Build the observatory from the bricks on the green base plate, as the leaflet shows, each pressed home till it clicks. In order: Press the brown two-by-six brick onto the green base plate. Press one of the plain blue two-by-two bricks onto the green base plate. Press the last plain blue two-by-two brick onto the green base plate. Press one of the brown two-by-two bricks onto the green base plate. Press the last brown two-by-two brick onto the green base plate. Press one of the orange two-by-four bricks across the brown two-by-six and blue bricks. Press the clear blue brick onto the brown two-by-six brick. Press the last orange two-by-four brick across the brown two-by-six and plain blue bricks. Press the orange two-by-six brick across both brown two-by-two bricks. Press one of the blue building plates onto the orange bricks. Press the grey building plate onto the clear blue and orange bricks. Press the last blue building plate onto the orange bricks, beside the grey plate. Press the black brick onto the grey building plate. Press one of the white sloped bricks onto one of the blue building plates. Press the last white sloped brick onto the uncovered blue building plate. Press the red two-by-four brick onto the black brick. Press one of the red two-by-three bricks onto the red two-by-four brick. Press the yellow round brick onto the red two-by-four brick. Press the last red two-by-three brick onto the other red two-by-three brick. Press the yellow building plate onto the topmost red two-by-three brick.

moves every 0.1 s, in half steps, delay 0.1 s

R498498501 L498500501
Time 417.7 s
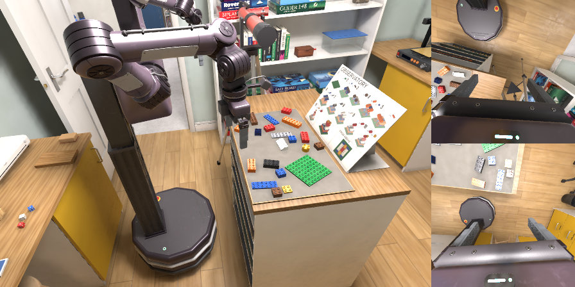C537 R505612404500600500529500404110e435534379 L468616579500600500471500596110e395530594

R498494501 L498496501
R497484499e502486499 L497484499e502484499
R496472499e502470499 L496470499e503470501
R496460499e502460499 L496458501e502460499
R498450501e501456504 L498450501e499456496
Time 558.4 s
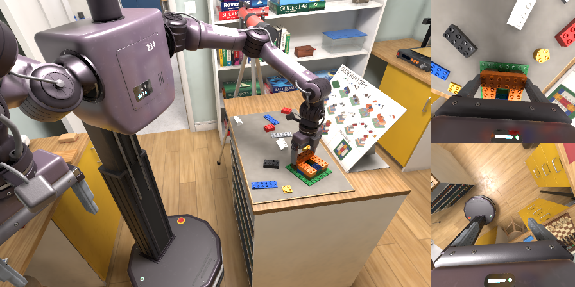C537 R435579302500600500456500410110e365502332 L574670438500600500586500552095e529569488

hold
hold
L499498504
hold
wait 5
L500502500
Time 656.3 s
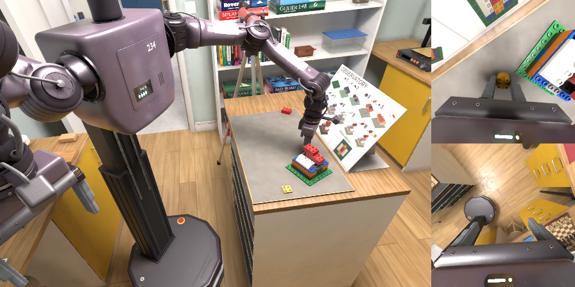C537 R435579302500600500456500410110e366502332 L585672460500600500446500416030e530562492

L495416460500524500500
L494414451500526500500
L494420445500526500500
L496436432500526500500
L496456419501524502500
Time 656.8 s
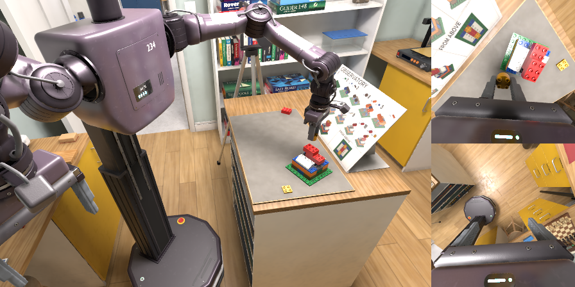C537 R435579302500600500456500410110e366502332 L584650445500600500427500432030e531550489

L494478413501524502500
L494494413500524500500
L496510430499520498500
L496518451499514498500
L496524476500508500500
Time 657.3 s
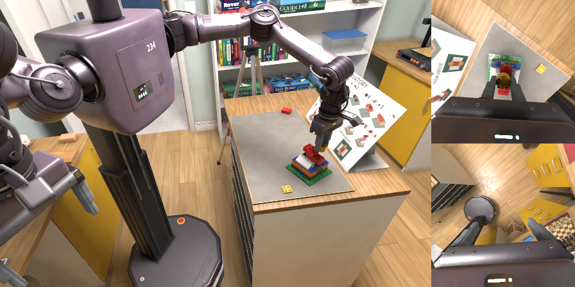C537 R435579302500600500456500410110e365502332 L584650424500600500415500447030e534551472

L497526497
L499520503
L499510504
L497504503
hold
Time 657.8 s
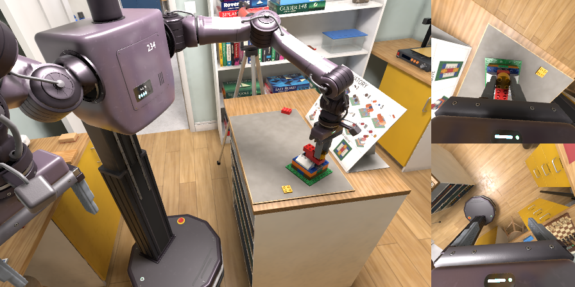C537 R435579302500600500456500410110e365502332 L583655424500600500414500448030e534554470

hold
hold
hold
hold
L499498504
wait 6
L496500506
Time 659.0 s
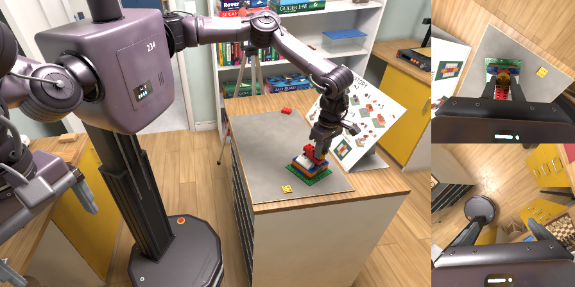C537 R435579302500600500456500410110e365502332 L584655424500600500414500448030e534553470

L492504509
L494504508
L497504505
hold
L497500503
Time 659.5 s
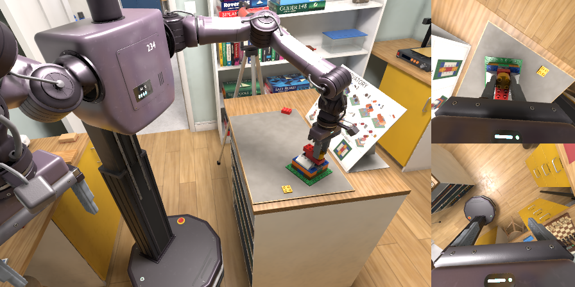C537 R435579302500600500456500410110e365502332 L583656425500600500414500448030e534554471

L496500501
hold
L498500501
L501500502
hold
L499500503
L499506503
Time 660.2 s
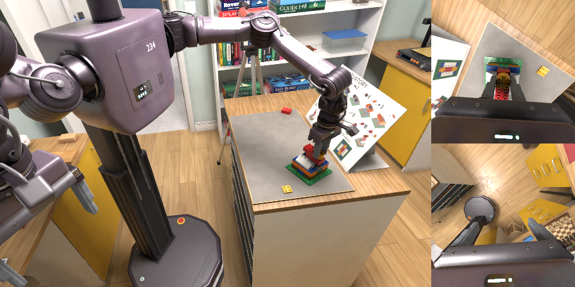C537 R435579302500600500456500410110e365502332 L583656425500600500414500448030e534554471

L497512503
L497514503
L499518503
hold
hold
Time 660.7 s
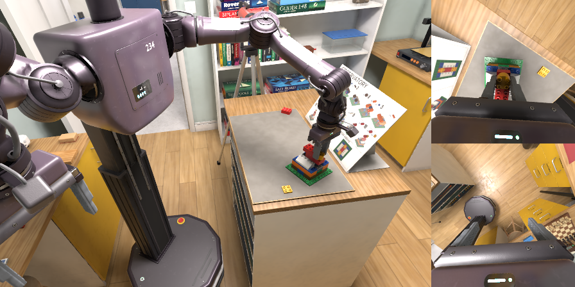C537 R435579302500600500456500410110e366502332 L583657425500600500414500448030e534555470

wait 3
L497506503
L497500503500500500511
L497498503
hold
hold
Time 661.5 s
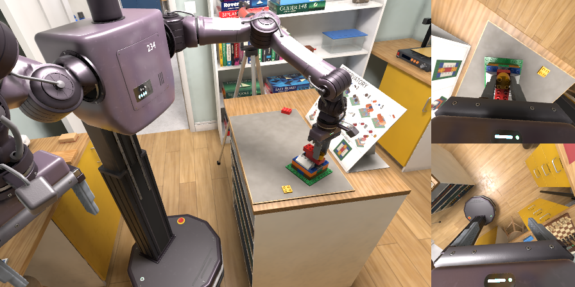C537 R435579302500600500456500410110e366502332 L583657425500600500414500448040e534554471

hold
hold
L499496503
L499482503
L500466506500500500507
L499464530500498500500
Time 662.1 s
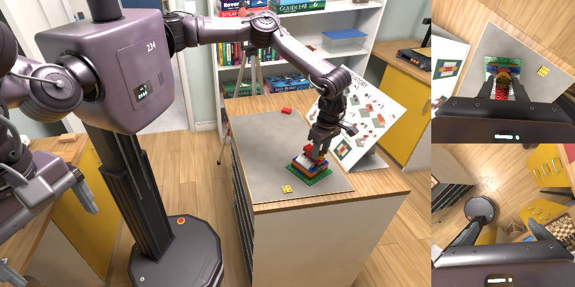C537 R435579302500600500456500410110e365502332 L583654425500600500414500448041e534552472

L496474558500494500500
L499486585498492501500
L500498601498490501500
L500506609500488500500
L500512608500488500500e482494561
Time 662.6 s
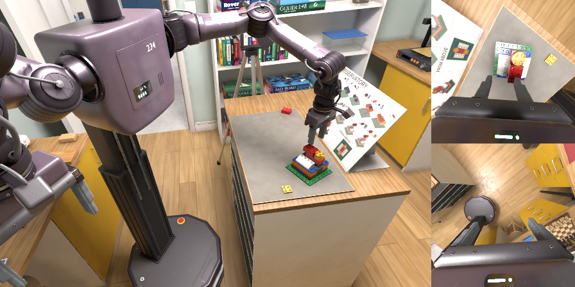C537 R435579302500600500456500410110e365502332 L583650445500600500418500442048e531550491

R498500501 L499518606500490500500e480500553
L499520604500490500500
L499522604500490500500
L499522604500490500500
L499524604500488500500
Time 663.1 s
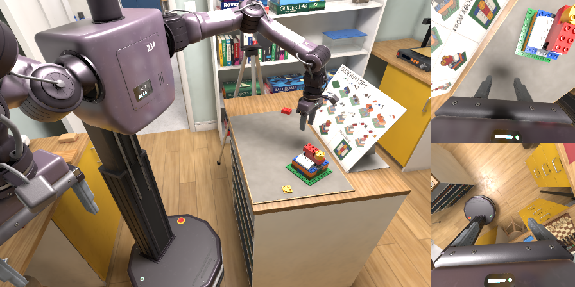C537 R435579302500600500456500410110e365502332 L583655474500600500424500435048e524551507

L501524605502488499500
L500524603502490499500
L498522602500490500500
L499522604500488500500
L499524604500488500500
